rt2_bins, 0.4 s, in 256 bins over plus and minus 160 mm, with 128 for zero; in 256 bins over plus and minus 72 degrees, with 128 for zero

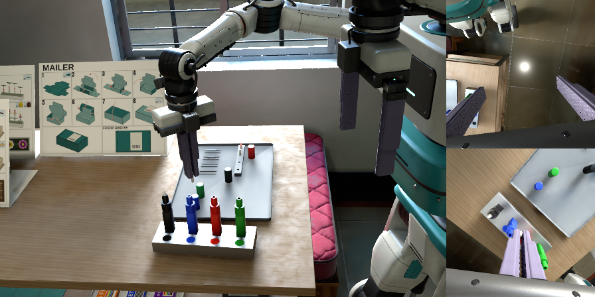R 561 -143 969, -1 0 -100, -95 -32 1, 4. L 310 208 1200, 0 0 -100, 0 100 0, 128. Base. Camera 599 831 1591, -10 -86 -51, -99 16 -7

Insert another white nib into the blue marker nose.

0 137 145 121 128 128 128 254 128 128 128 128 128 128 0 128 128 128
